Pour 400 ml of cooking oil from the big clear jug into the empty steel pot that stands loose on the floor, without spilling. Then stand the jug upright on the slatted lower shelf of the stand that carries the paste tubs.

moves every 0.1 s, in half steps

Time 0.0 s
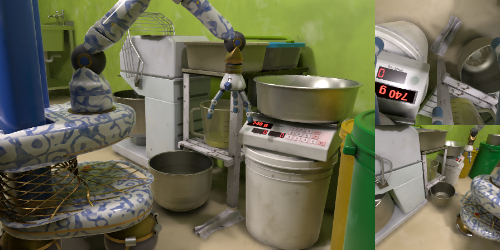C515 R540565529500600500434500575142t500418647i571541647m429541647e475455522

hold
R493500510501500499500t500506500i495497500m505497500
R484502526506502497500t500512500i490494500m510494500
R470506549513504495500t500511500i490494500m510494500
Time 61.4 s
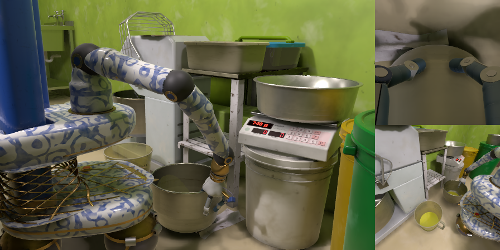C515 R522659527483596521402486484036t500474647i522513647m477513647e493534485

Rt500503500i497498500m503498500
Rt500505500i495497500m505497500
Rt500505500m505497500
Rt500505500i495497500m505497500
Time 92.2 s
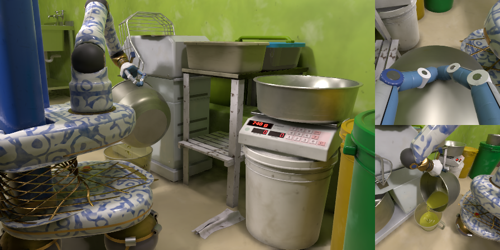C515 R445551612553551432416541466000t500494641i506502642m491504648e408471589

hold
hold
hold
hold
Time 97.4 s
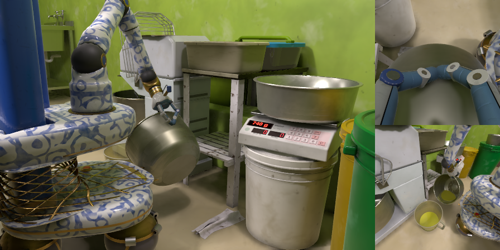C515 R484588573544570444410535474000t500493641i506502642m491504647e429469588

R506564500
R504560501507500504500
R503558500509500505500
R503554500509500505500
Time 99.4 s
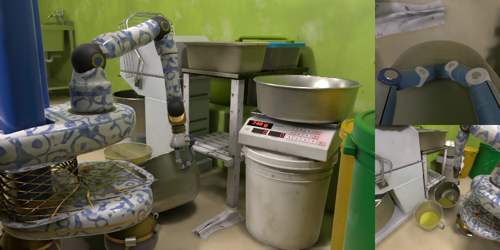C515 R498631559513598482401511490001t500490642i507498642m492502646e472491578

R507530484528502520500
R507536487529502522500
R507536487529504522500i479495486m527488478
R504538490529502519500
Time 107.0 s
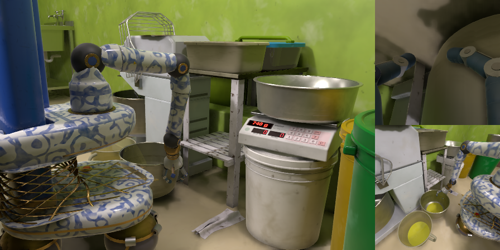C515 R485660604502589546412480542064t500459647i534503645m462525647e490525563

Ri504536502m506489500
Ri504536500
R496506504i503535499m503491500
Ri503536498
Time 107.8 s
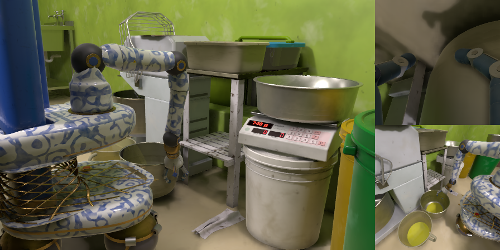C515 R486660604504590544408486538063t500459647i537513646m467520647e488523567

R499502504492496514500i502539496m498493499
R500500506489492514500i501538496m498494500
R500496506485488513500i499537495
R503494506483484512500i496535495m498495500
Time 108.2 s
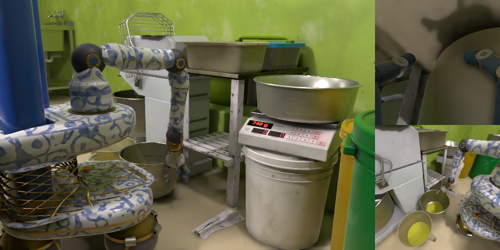C515 R487659604500593537405489529069t500459647i542524646m466519647e487521568

R503494506482482510500i494530495m498496500
R506496505483482509500i491525496
R504496507483480506500i488521496
R506498505483480503500i486515497
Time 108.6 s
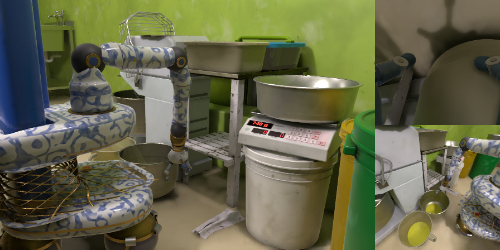C515 R488657605495597524401492513077t500459647i541541645m463520647e488519567

R507498507483480503500i486509497
R507500507483478501500i486502498m501496500
R507500507484478499500i487497499m502497500
R507502507484478496500i490493500m502498500
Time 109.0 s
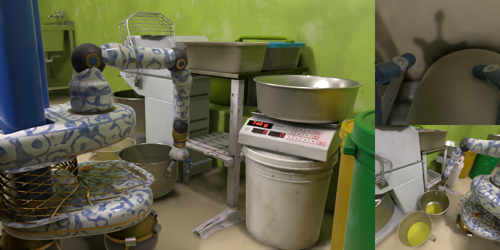C515 R490657606494599512400494496073t500459647i529543644m463518647e488520567

R507502507486478492500i501485502
R506502508486478489500i507483502m502499499
R504502504484480488500i508486502m502500500
R504502501484486488500i505492501
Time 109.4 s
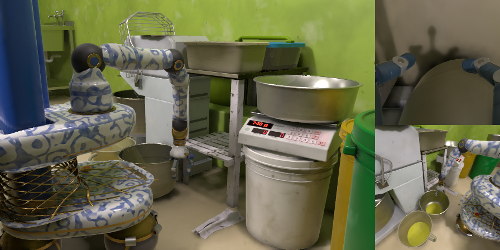C515 R491657607499600501402500480066t500459647i532526646m464518647e484521572

R506502497487490488500i503495500m502500500
R511502491490494490500m503500499
R515502484493498493500i501498500
R519502477496500496500m506497499
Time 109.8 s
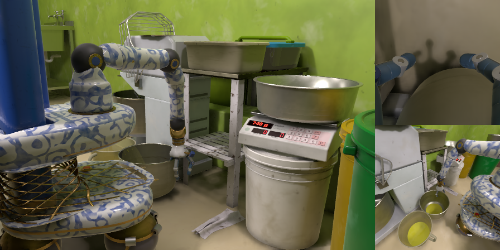C515 R493658606506600494403504475070t500459647i535521647m459524647e480521577

R522502471497500497500m509495499
R524502468m512493499
R526502467m513491499
R526502467m515489499
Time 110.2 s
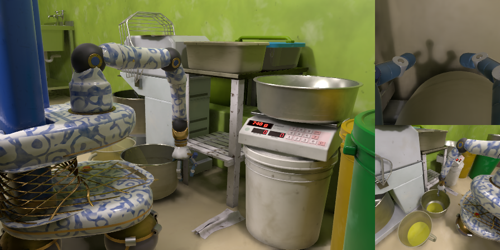C515 R496657600507600493403505475072t500459647i535521647m458527647e482520575

R526502467m516488499
R527502468m516487498
R527502468m516487498
R527502468m516487497
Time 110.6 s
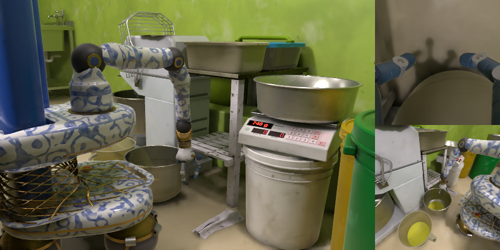C515 R501657595507600493403505475069t500459647i535521647m462524647e485520571

R526502467m515487497
R526502467m514487497
R526502467m514488496
R526500469m512490496
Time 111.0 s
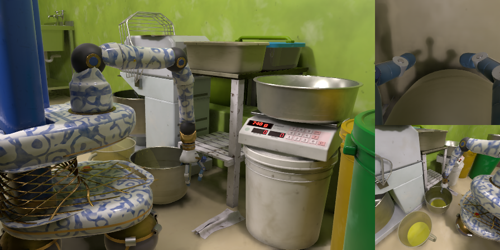C515 R506658589507600493403505475064t500459647i535521647m466519647e488520567

R526500469
R524500468m510492497
R524500468
R524500468m510493497
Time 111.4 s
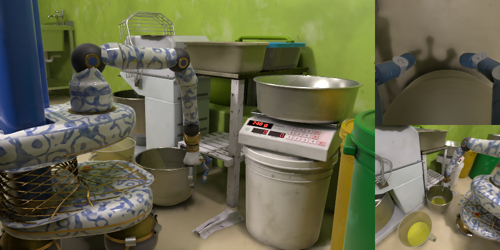C515 R510658583507600493403505475064t500459647i535521647m466518646e491520562

R526500467m510494498
R526500467m509494498
R527500468
R524500468m509494498
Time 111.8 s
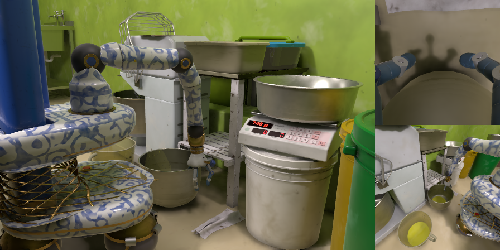C515 R515658577507600493403505475065t500459647i535521647m465519647e494520557

R524500468
R524500468
R526500467m512494497
R524500468
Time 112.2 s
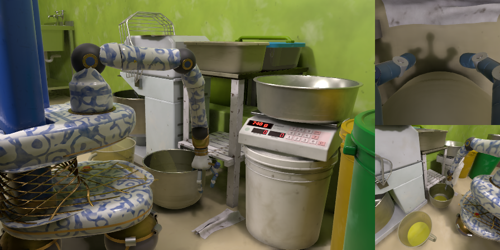C515 R519658571507600493403505475066t500459647i535521647m464520647e496520552

R523500470
R520500475
R518500478m510495498
R514500483m509495498
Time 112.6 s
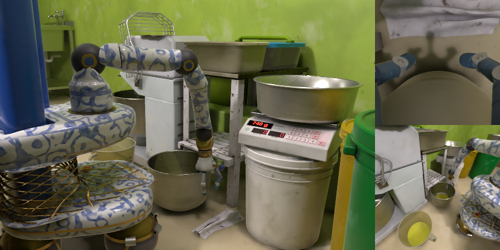C515 R523658566507600493403505475065t500459647i535521647m466519646e498521547

R511500486m509496498
hold
Rm508496498
hold
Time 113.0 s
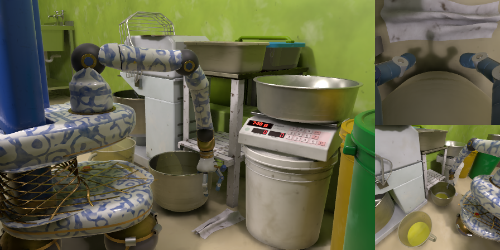C515 R524658565507600493403505475065t500459647i535521647m466520646e498521546

Rm508496499
hold
R500496500m507496499
R496492504
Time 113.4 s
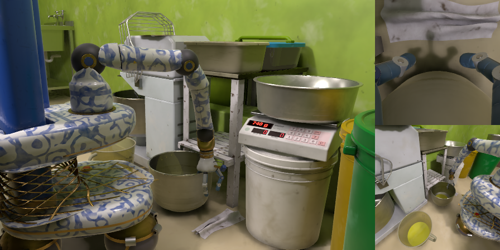C515 R524658565507600493403505475065t500459647i535521647m466520646e498521546

R489482509501500501500
R485470513504500504500m506497499
R485454513506500505500m502499500
R486444512507500507500m496503501
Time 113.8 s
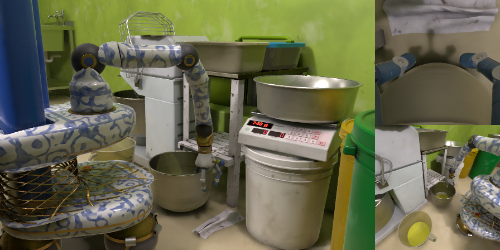C515 R521652567505600495403504475060t500459647i535521647m472516645e498515545

R492432509507500507500m493504501
R493424507507502507500
R486422509506502505500
R475422515504504507500
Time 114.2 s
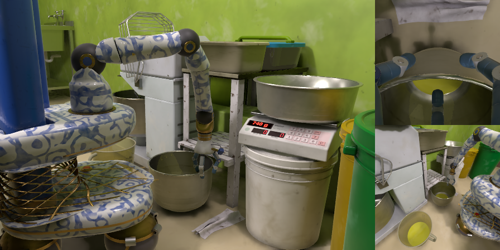C515 R519637569501600500403501476065t500459647i535521647m466520646e499501539

R457430528506506508500
R440444540509508508500
R427460549510510510500
R418472555512512511500
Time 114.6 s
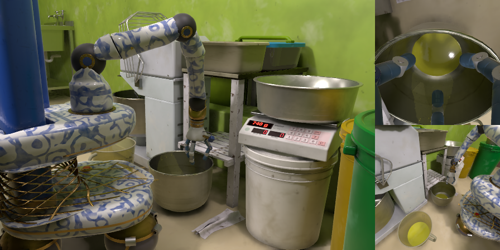C515 R508625577497600506402498482065t500459647i535521647m465520646e495490540

R411482556512512511500
R407488558513512510500
R407492558513512510500
R408494557510510510500
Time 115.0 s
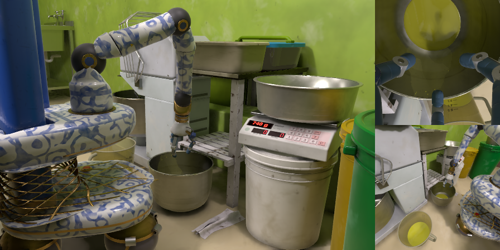C515 R489622589492599515401493490065t500459647i535521647m465520646e490485549

R408496554510510510500
R407498555512510508500
R407502555512508508500
R407504555512508508500
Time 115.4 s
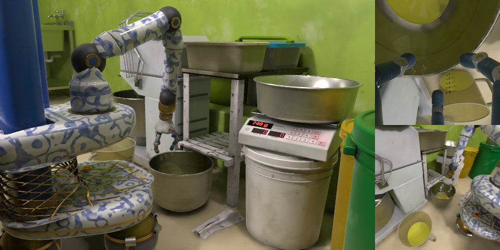C515 R470621601488597523401488496065t500459647i535521647m465520646e481483564

R405504554510508507500
R405504554510508507500
R405508554510508507500
R405510554509508505500e437516561
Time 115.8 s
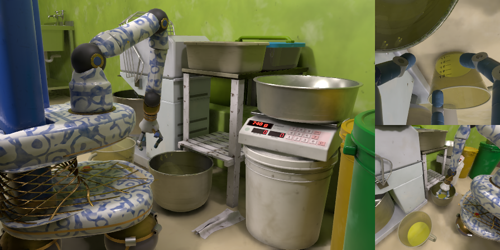C515 R450623613485594531401483501065t500459647i535521647m465520646e467484580

R407512552509506505500e431516559
R410512552509506505500e430520555
R407516552507506504500e425524550
R407518552506506503500
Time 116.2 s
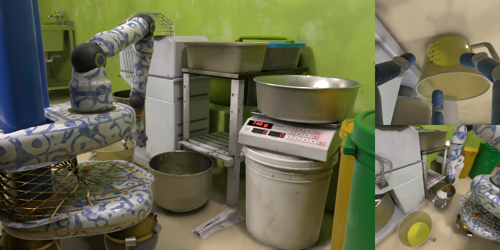C515 R431625624483591537402480505065t500459647i535521647m465520646e452488591

R411522548506504503500
R421522543
R437520532503502503500
R457514523
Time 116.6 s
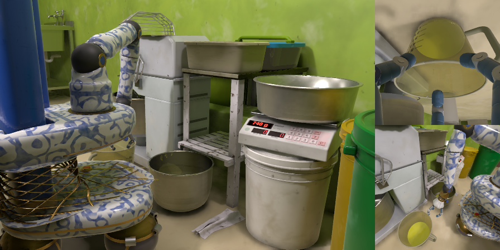C515 R414630634482590539403478506065t500459647i535521647m465520646e438494598

R476508513
R492502506501500499500
hold
hold
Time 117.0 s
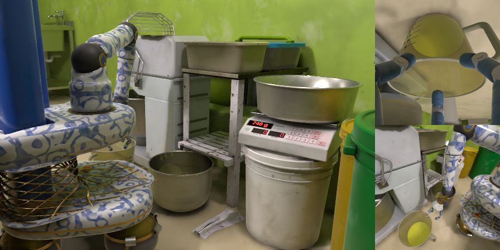C515 R411631635483590540403478506065t500459647i535521647m465520646e435495599

R499508501t500502500i498499500m501499500
R497520506t500505500i496497500m504497500
R495536511t500505500i496497500
R493546516499500499500t500506500i495497500m504498500
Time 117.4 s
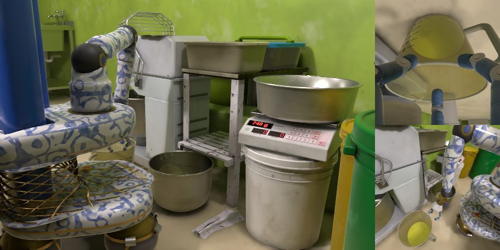C515 R411635637483590540403478506058t500463647i533519647m468518646e434499600

R492554517t500506500i495497500m504498500
R493556516497500500500t500506500i495497500m504498500
R495558514496500499500t500506500i495497500m504498500
R496556510494500497500t500506500i495497500m504498500
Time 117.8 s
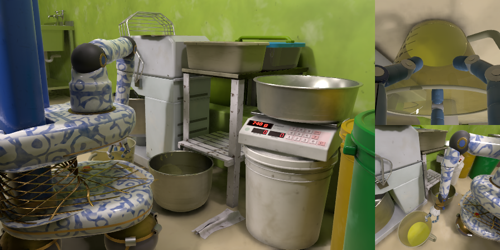C515 R409647640483591538402479507046t500470647i527515647m472516646e432511603

R496554507t500506500i495497500m504498500
R496550507497500497500t500506500i495497500m504498500
R496546507496500496500t500506500i495497500m504498500
R497540506494500497500t500506500i495497500m504498500
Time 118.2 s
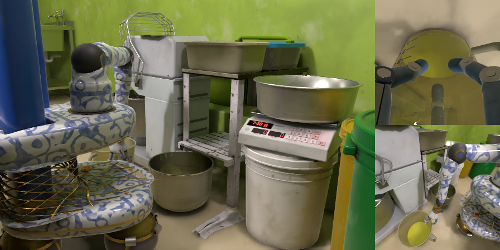C515 R409658642485593535402481507033t500478647i521512647m477514646e429521603

R499530504t500506500i495497500m504498500
R500520503499502499500t500506500i495497500m504497500
R499508501t500506500i495497500m504497500
Rt500503500i495497500m504497500
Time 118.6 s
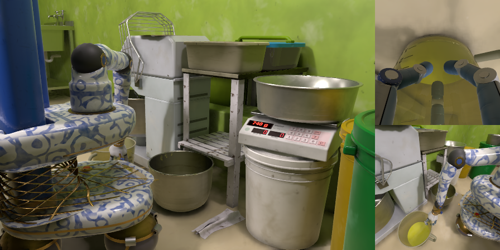C515 R408662642486593533402482508020t500485647i516509647m481511646e427525603

Rt500500499i495497499m504498500
Rt500499499i494497499m504498500
Ri494497499m504498500
Ri494498499m504498500
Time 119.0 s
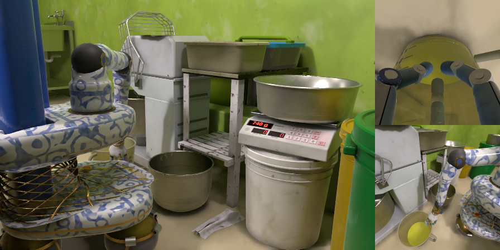C515 R408662642486593533402482508014t500484647i513506647m486508647e427525603

Ri493498499m504497500
Ri493498499m504497500
Ri493498499m504497500
Rm505498500
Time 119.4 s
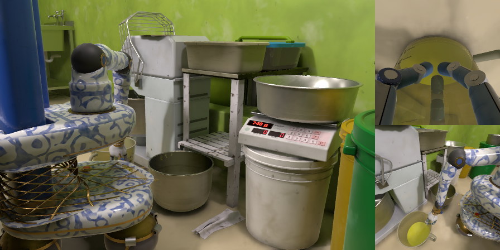C515 R408662642486593533402482508008t500484646i509503648m490505647e427525603

Rt500501500i495499498m502499499
Rt500509496i485493491m512494492
Rt500517491i475488481m522488483
Rt500521488i470486475m527484477
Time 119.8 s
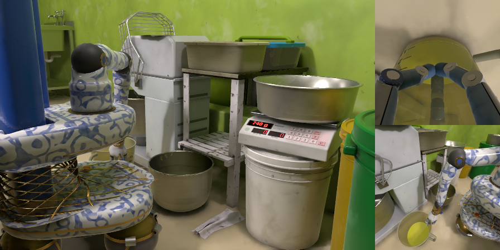C515 R408662642486593533402482508001t500490644i507499646m492504646e427525603

Rt500514492i475490481m523487482
Rt500514492i474490481m524487482
Rt500514491i473489480m524486481
Rt500515491i473489479m525486481
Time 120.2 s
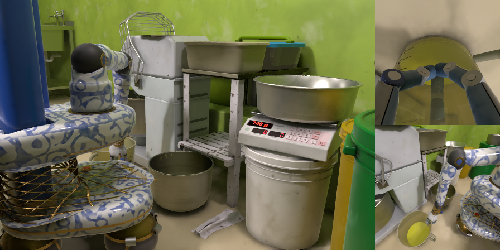C515 R408662642486593533402482508000t500491644i506499646m492504646e427525603

Ri472489478m525485479
Rt500516490m526485479
R500494500504500501500i471488477
R500490500506500503500
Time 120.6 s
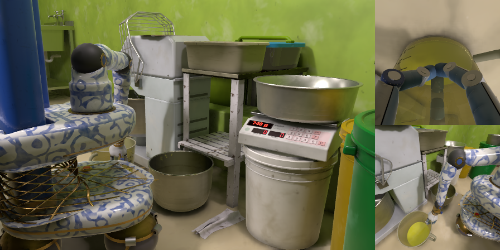C515 R408662642486593533402482508000t500491644i506499646m492504646e427525603

R500486500509500505500
R500484500511500505500m527485478
R501482499511500505500e528494496
R501480501511500505500e532492495
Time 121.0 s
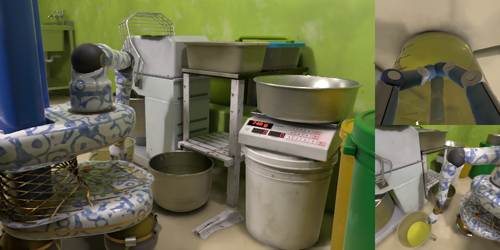C515 R408660642483591538402479507001t500491644i507498646m492504646e430524603

R501480501511500505500
R499480501511498505500
R499486499510500504500m526486479
R500492500
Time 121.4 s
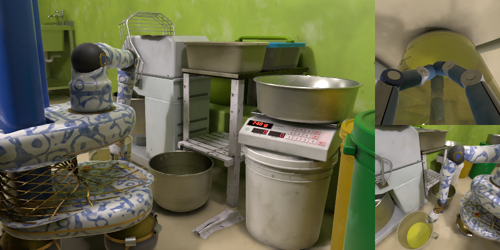C515 R408657643482589542403477506001t500490644i508496646m493503646e433523602

Ri469491477
R501494499507500504500
hold
R500496500506500505500
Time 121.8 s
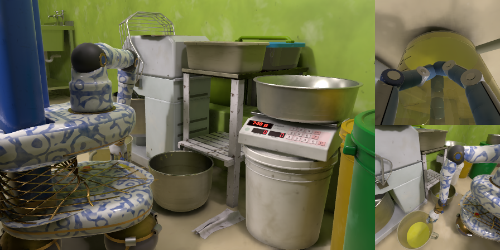C515 R408657642482588543403477506001t500490644i508497646m493503646e434523602

R500496500506500505500i469491476
hold
Rm525486479
R500496500
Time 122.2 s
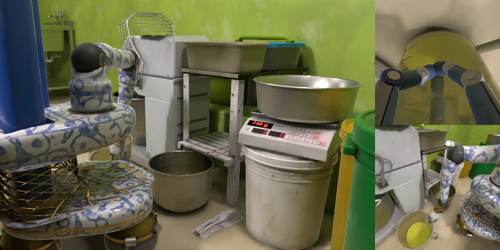C515 R408657642481588544403476506001t500490644i508497646m493503646e435523602

R500496500506500503500
hold
hold
R501488499
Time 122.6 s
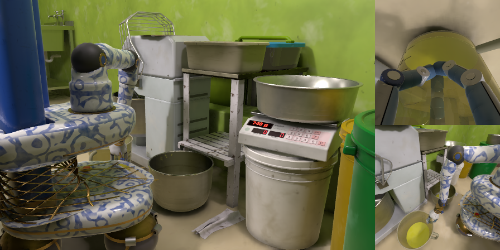C515 R408657642481588544403476506001t500490644i508497646m493503646e435523602

R501480499
R501468499504500504500i468492476
R501458499503500506500
R503442497503500506500
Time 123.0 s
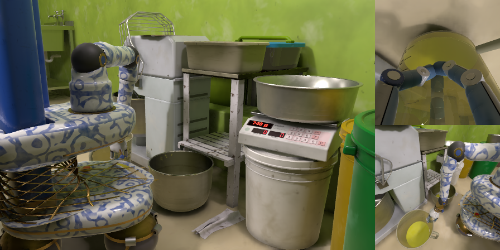C515 R409652642480588544403475506001t500490644i508497646m493503646e436518602

R504430493500502506500t500517489
R507418490499502504500
R510408487494502503500
R514400483493502502500
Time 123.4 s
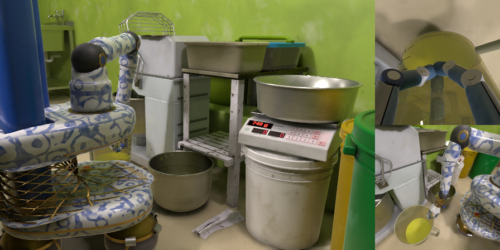C515 R410636640480590540404475509001t500490644i508497646m493503646e437501600

R516398480492502500500
R522398477491502497500
R526398472489502495500
R530400468487502493500
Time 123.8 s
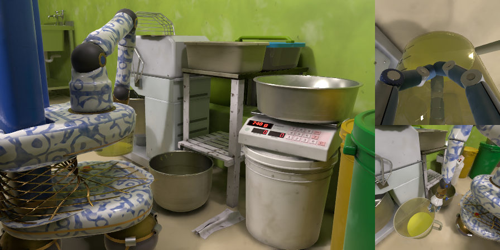C515 R414616634484594531403479513001t500490644i508497646m493503646e435480593

R534402466486502495500
R538406462486502495500
R544410459484502493500
R548414455484502491500e485434440
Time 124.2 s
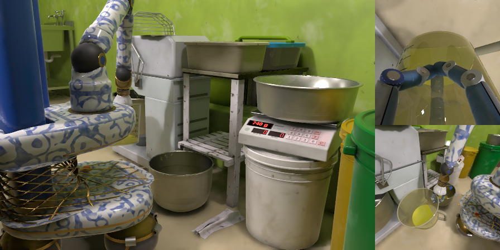C515 R422597626490598519402487517001t500490644i508497646m493504646e435462581

R551420452484502491500e483444443
R554426449483502492500e493452444
R559430446483502492500e504462446
R565436443483502492500e506468450
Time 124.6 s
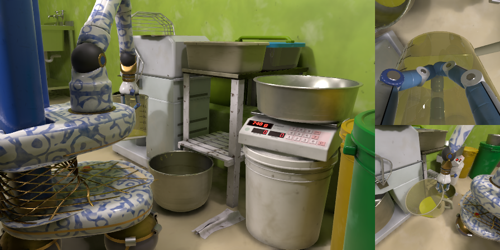C515 R434582615498600504402497519001t500490644i507497646m493504646e431451570

R567442440483502492500e506474456
R570450437481502491500i470490477e507480463
R573456437481502491500e509486467
R577464435481504491500e511492474
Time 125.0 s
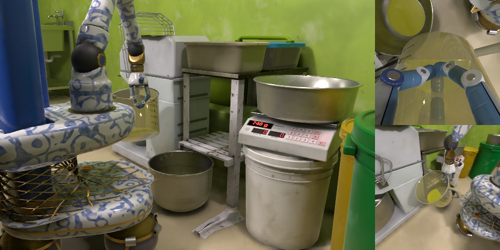C515 R448572602505599489402507521001t500491644i507497646m493504646e432445561

R576468434481504491500e512496481
R577474433481502491500e515498487
R579480431480502492500e517502494
R581486431480502492500e520506497
